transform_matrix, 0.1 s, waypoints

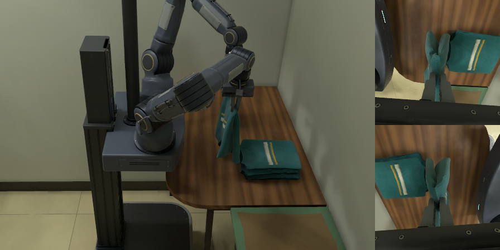R 354 -130 312, 0 18 -98, -100 1 0, 7. L 355 -22 311, 0 -18 -98, 100 -1 0, 7. Base. Camera 118 -1476 1163, 4 82 -57, 100 -3 3
right matrix: -0.005 -1.000 0.003 0.354 -0.984 0.006 0.180 -0.130 -0.180 -0.002 -0.984 0.312; gripper: 0.007
left matrix: 0.013 1.000 0.002 0.355 0.984 -0.012 -0.178 -0.022 -0.178 0.005 -0.984 0.311; gripper: 0.007
base: 0.000 0.000 0.000

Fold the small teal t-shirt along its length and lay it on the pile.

right matrix: 0.011 -1.000 0.004 0.369 -0.985 -0.010 0.173 -0.129 -0.173 -0.006 -0.985 0.289
left matrix: -0.013 1.000 -0.001 0.370 0.984 0.013 -0.176 -0.021 -0.176 -0.004 -0.984 0.287; gripper: 0.006
